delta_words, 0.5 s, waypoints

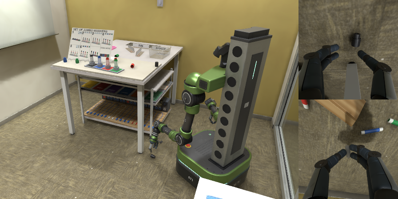R 678 1275 2044, 0 100 0, -100 0 2, 6, tips 0 -12 146, 12 11 147, -12 11 147. L 58 1357 1704, -3 100 7, -55 4 -83, 46, tips 0 32 146, 12 -31 146, -12 -31 147. Base. Camera 1437, 1 45 89, 100 -2 0

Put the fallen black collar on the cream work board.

R right 0 close 6t500505498i500495498m500495498 L left 6 down 12 near 24 tipnear 4 ccw 1 tipright 2 open 1t500501500i500500500m500500500 B500500500
